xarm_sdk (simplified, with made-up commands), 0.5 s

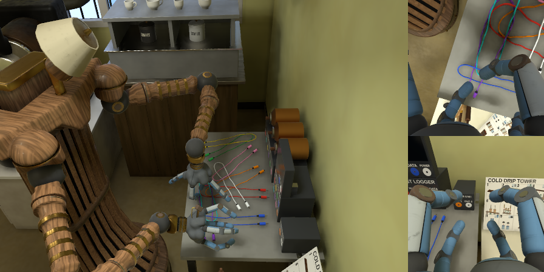R 731 -88 206, 93 31 -18, 11 -71 -69, 76, tips 0 -48 179, 47 0 179, 0 48 179, -48 0 179. L 523 110 128, 0 0 -100, 9 100 0, 23, tips 0 21 163, 146 0 157, 0 -21 163, -145 0 159. Base. Camera 921 -841 1328, -27 72 -64, 95 32 -5
right.set_servo_cartesian([730.8, -88.3, 206.1, -104.5, -44.4, -61.1])
right.set_gripper_position(330)
right.move_thumb(0.0, -47.8, 178.6)
right.move_index(47.1, 0.0, 178.6)
right.move_middle(0.0, 47.6, 178.7)
right.move_ring(-47.7, 0.0, 179.0)
left.set_servo_cartesian([522.8, 109.7, 128.0, -180.0, 0.1, 175.0])
left.set_gripper_position(99)
left.move_thumb(0.0, 21.3, 162.8)
left.move_index(146.1, 0.0, 157.3)
left.move_middle(0.0, -21.1, 163.0)
left.move_ring(-144.6, 0.0, 158.9)
base.move(0.0, 0.0, 0.0)

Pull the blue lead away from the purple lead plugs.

right.set_servo_cartesian([730.9, -88.2, 205.9, -104.5, -44.4, -61.0])
right.set_gripper_position(331)
right.move_thumb(0.0, -48.0, 178.6)
right.move_index(47.4, 0.0, 178.7)
right.move_middle(0.0, 48.2, 178.4)
right.move_ring(-47.4, 0.0, 178.7)
left.set_servo_cartesian([511.9, 67.4, 116.6, -179.9, 0.2, 134.8])
left.set_gripper_position(100)
left.move_thumb(0.0, 21.5, 163.2)
left.move_index(146.8, 0.0, 156.5)
left.move_middle(0.0, -21.0, 163.0)
left.move_ring(-146.8, 0.0, 157.4)
